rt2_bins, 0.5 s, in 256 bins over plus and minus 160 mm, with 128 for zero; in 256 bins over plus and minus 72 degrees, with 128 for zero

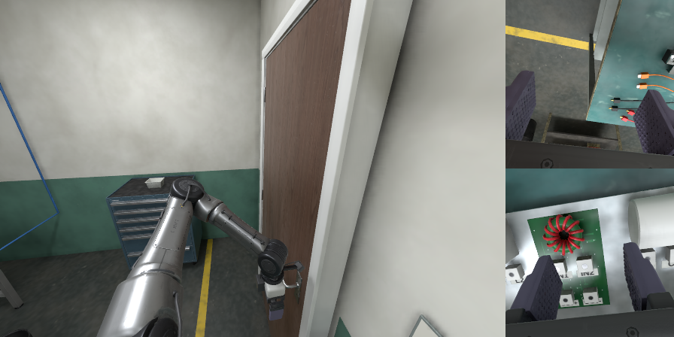R 405 31 113, 26 1 -97, 0 -100 0, 60. L 302 452 252, 0 0 -100, 0 -100 0, 94. Base. Head 80 20. Camera 177 92 835, 16 93 -34, 98 -17 0

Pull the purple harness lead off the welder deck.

0 128 128 128 128 128 128 92 128 128 128 128 128 128 0 128 133 126 128 128
